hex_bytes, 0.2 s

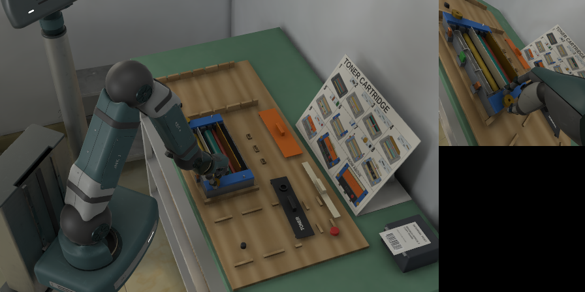R -14 1304 1157, 0 100 2, 71 -1 70, 1, tips 1 35 124, 28 59 125, 6 45 71. Base. Camera 1386, 0 71 71, 100 0 0

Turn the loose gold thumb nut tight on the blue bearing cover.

800800800800800800FFF8227CE80F7FD82A80F800800800800800800
